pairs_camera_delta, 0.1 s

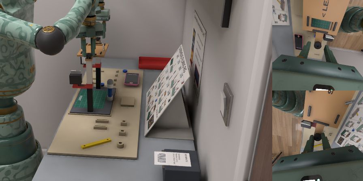R -190 -150 1510, -2 92 39, 90 -15 40, 25. L -178 -257 1743, -2 92 39, -99 -6 8, 46. Base. Camera 741, 4 -92 -39

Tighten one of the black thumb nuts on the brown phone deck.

R: position x=+0 y=+1 z=+1 rotation rx=+0.0 ry=+0.0 rz=+0.3 grip=-10 | L: position x=-1 y=+6 z=+3 rotation rx=+0.0 ry=+0.2 rz=+0.1 | base forward=+0 left=+0 turn_left=+0.0
